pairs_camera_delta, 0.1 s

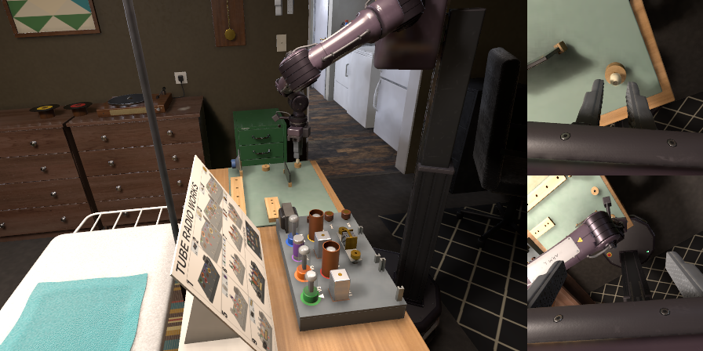R 71 -550 1094, 5 88 46, 37 -45 81, 110. L 137 -86 1296, 5 89 46, 41 -44 80, 24. Base. Camera 595, -5 -89 -46

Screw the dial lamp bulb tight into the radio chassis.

R: position x=+0 y=+0 z=+1 | L: position x=+0 y=+3 z=+2 rotation rx=+0.0 ry=-0.1 rz=+0.0 | base forward=+0 left=+0 turn_left=+0.0
